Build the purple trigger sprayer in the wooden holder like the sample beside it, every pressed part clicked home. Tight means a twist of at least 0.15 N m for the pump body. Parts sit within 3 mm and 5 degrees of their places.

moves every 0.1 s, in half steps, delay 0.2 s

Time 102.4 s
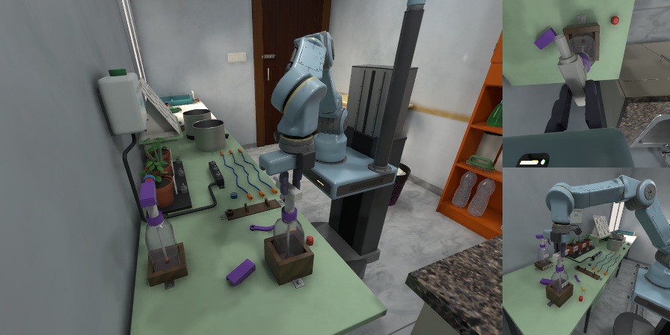C527 R523572362499600500589501546021e548505439

hold
hold
R500502498502524500500
R501500496502554500500
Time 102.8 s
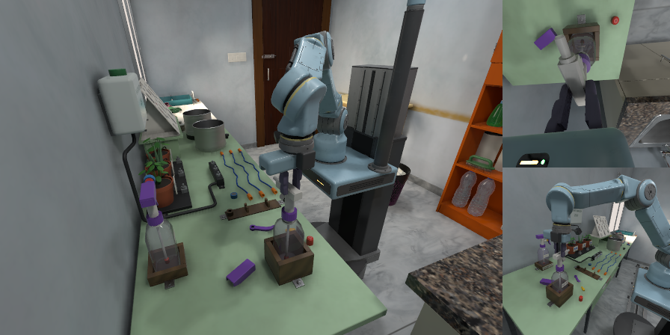C527 R523572363499600500589501546021e548505439

R501500494500580500500
R500500492500598500500
R498500490502606500500
R496500491502606500500
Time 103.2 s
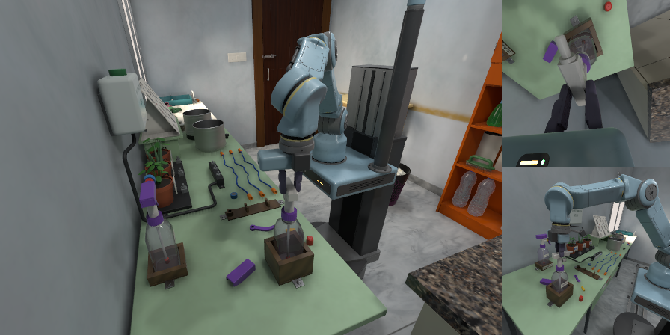C527 R523572361500600500600500492021e551505437

R494500491502610500500
R491500494502614500500
R491500494502614498500
R489500496500614498500
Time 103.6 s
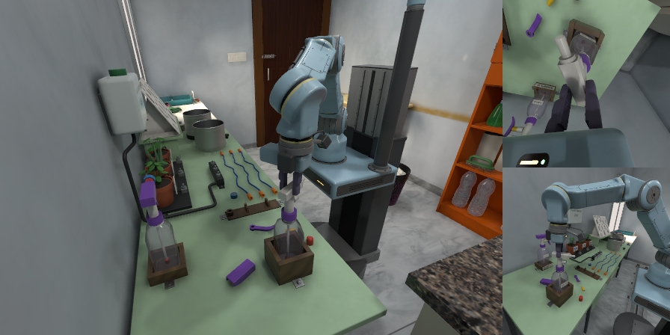C527 R522572359500600500562500422021e555507433

R489500498502616500500
R488500500502616500500
R489500504500614500500
R491500506500614500500
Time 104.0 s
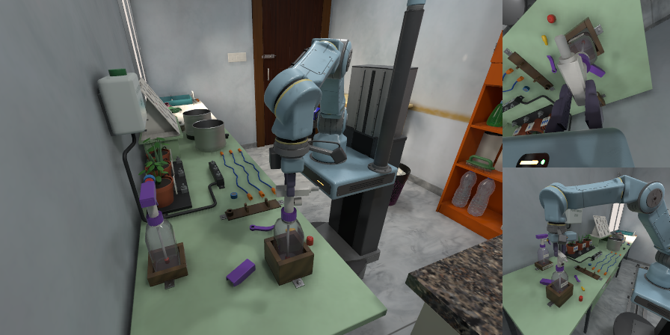C527 R520572359500600500481500402021e558509430

R491500508500614500500
R493500507500614500500
R496500509500614500500
R498500511500612500500
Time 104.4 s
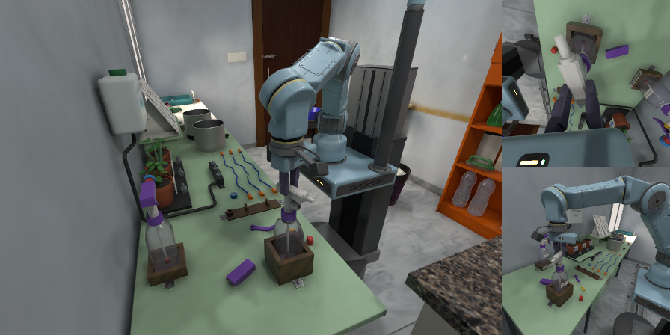C527 R518572360500600500413500450021e562509429

R500500510500612500500
R502500510500614500500
R504500509500608500500
R505500507500600500500
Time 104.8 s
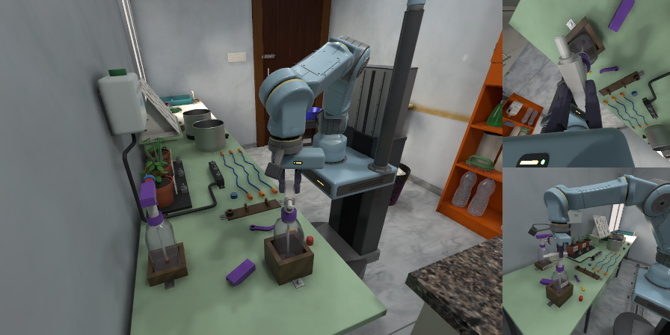C527 R518572363500600500405500532021e568509427

R505500505500578500500
R503500504500552500500
R502500502500528500500
hold
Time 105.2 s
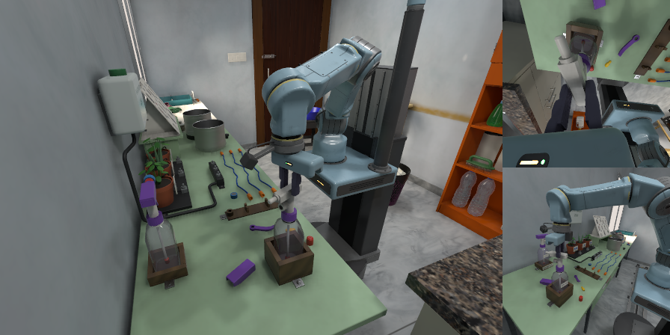C527 R519572364499600500439500579021e573510425

R500500500500502500500
hold
R500500500500500500513
hold
hold
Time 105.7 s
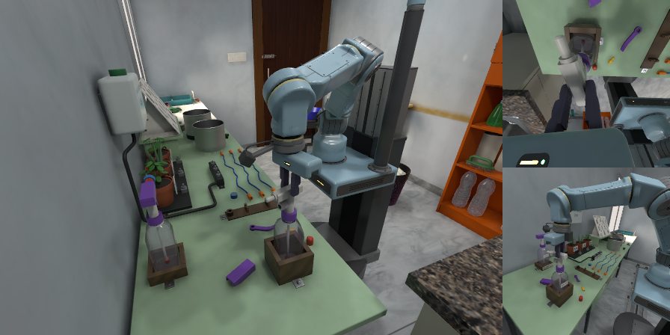C527 R519572364499600500443500582021e574511425

hold
R500498500
R498484502500496500500
R494466503500490500500
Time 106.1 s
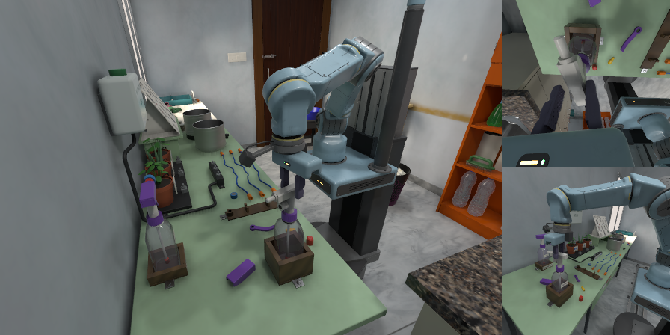C527 R519572364499600500443500582034e574511425

R494466501500458500500
R493480495500420500500
R492492489500400500500
R494496489500392500500
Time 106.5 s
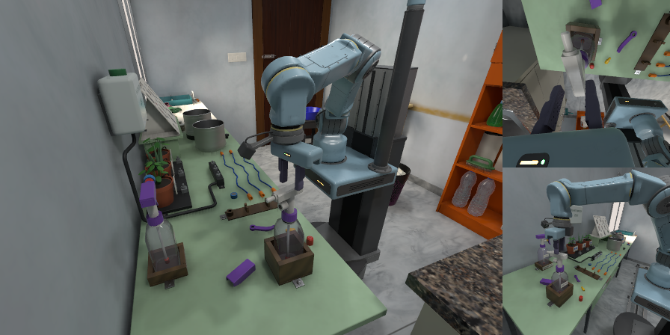C527 R518567364499600500426500567034e570508427

R498498488500390500500
R500498488498388500500
R502502487500390498500
R504500487500388500500
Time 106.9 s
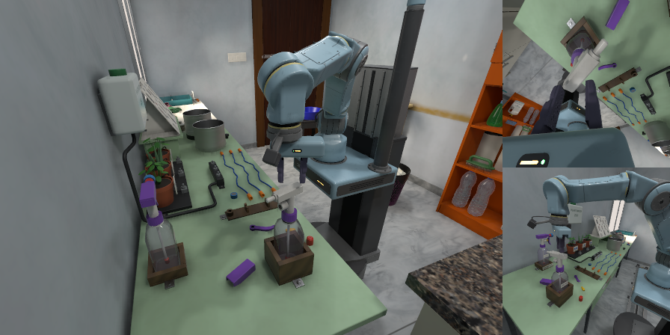C527 R517566361500600500400500492034e564508429

R506500489500390500500
R511500492500388500500
R511502494500390500500
R513500495498390500500
